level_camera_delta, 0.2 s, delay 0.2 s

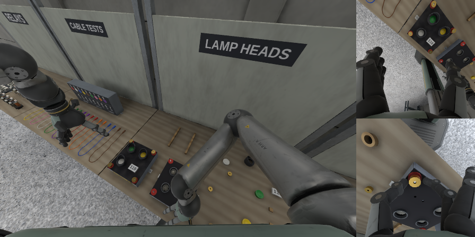R 38 718 69, 0 100 0, -96 0 -28, 31, tips 0 -26 145, 23 98 133, 0 23 146, -23 98 133. L -382 411 286, 0 100 -1, 98 0 18, 126, tips 0 76 145, 23 -74 147, 0 -74 147, -23 -74 147. Base. Camera 801, 0 73 69, 100 0 0

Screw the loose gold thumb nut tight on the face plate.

R500500500500501500477t500506500i500505496m500490499r500505496 L500500500 B500500500
